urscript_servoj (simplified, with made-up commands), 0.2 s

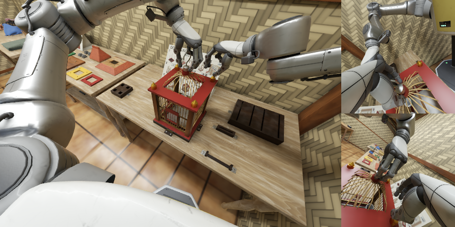R joints 115 61 -113 122 34 -18 86, 617 0 333, 22 26 -94, 60 72 34, 33, tips 14 26 134, 26 75 135, 7 75 135, -11 44 71. L joints 91 61 -60 103 128 -75 -36, 577 104 350, 0 1 -100, 19 98 1, 33, tips 14 -25 134, 26 -75 135, 7 -75 135, -11 -44 66. Torso joints 670. Base. Camera 130 25 584, 61 20 -77, 31 -95 0
right: servoj([2.0121, 1.0728, -1.9744, 2.1317, 0.5854, -0.3136, 1.4960])
right: rq_move(173)
right: set_thumb([0.014, 0.026, 0.134])
right: set_index([0.026, 0.075, 0.135])
right: set_middle([0.007, 0.075, 0.135])
right: set_ring([-0.011, 0.044, 0.071])
left: servoj([1.5867, 1.0592, -1.0430, 1.7993, 2.2264, -1.3005, -0.6246])
left: rq_move(174)
left: set_thumb([0.014, -0.025, 0.134])
left: set_index([0.026, -0.075, 0.135])
left: set_middle([0.007, -0.075, 0.135])
left: set_ring([-0.011, -0.044, 0.066])
set_torso([0.670])
set_base([0.000, 0.000, 0.0000])

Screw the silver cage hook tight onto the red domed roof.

right: servoj([2.0127, 1.0721, -1.9754, 2.1303, 0.5862, -0.3133, 1.4955])
right: set_index([0.026, 0.076, 0.135])
right: set_middle([0.007, 0.076, 0.135])
left: servoj([1.6306, 1.1705, -1.1425, 1.9945, 2.0125, -1.0633, -0.1416])
left: rq_move(180)
left: set_thumb([0.014, -0.027, 0.134])
left: set_index([0.026, -0.074, 0.136])
left: set_middle([0.007, -0.074, 0.135])
left: set_ring([-0.011, -0.043, 0.071])
set_base([0.000, 0.000, 0.0001])
